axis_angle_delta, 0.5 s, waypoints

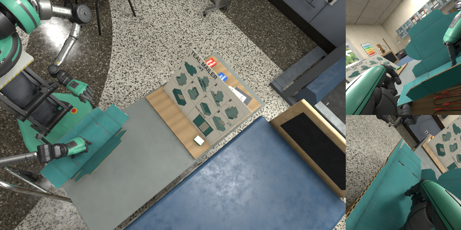R 506 -78 15, 14 -4 -99, 22 98 -1, 62, tips 14 -6 124, 13 97 126, 6 44 66, -10 42 59, -22 41 54. L 402 122 67, 59 -4 -81, -81 -6 -59, 29, tips 16 -16 107, 16 -77 108, 6 -43 74, -10 -40 66, -22 -39 60. Base. Camera 912 -121 1141, -11 37 -92, 84 53 12

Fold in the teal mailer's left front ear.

right position: -0.1 -0.3 -1.2; rotation: -0.64 0.76 0.12 1.5; gripper: 4.7; thumb: 0.1 0.6 0.1; index: 0.3 -0.3 0.1; middle: 0.0 0.0 0.0; ring: 0.0 0.0 0.0; little: 0.1 0.0 0.0
left position: -1.6 -0.2 -4.3; rotation: -0.04 0.94 -0.34 33.8; gripper: 3.0; thumb: -0.1 0.1 0.1; index: -0.1 -0.2 0.0; middle: 0.0 0.0 0.0; ring: 0.0 0.0 0.0; little: 0.0 0.0 0.0
base: 0.0 0.0 0.0
